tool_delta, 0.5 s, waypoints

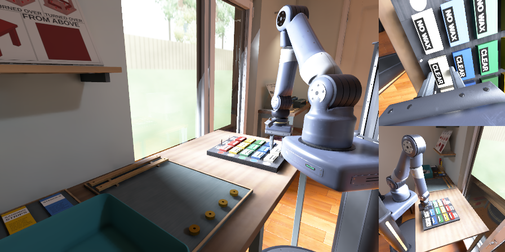R 412 349 916, 0 100 0, -79 0 61, 39. Base. Camera 395, 0 24 97, 100 1 0

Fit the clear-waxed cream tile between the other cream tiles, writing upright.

R500500506500499500491 B500500500
